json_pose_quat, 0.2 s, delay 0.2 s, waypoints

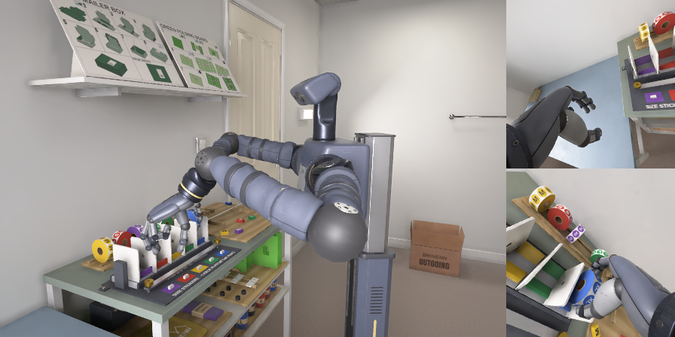R 504 -131 123, -8 -15 -98, 88 -47 0, 71, tips 15 4 125, 24 90 125, 6 90 125, -10 43 56, -22 42 51. L 478 330 192, 0 0 -100, -100 0 0, 38, tips 15 -20 124, 24 -73 125, 6 -73 125, -10 -40 66, -22 -39 59. Base. Camera 300 1069 492, -2 -99 -16, -100 2 0
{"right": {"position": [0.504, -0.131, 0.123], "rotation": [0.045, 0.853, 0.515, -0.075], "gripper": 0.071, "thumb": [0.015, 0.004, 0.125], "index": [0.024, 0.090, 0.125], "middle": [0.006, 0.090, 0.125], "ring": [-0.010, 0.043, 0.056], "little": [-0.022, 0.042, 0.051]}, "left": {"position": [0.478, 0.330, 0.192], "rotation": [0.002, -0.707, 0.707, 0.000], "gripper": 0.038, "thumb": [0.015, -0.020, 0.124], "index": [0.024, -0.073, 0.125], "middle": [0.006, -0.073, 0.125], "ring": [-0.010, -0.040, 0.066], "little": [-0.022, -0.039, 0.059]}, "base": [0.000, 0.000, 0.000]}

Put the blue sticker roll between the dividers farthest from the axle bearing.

{"right": {"position": [0.502, -0.129, 0.101], "rotation": [0.048, 0.854, 0.513, -0.074], "gripper": 0.056, "thumb": [0.016, 0.021, 0.124], "index": [0.023, 0.082, 0.125], "middle": [0.006, 0.082, 0.124]}, "left": {"position": [0.478, 0.329, 0.193], "rotation": [0.003, -0.706, 0.708, 0.001], "gripper": 0.039, "thumb": [0.015, -0.019, 0.124], "index": [0.024, -0.073, 0.126], "little": [-0.021, -0.039, 0.058]}, "base": [0.000, 0.000, -0.001]}
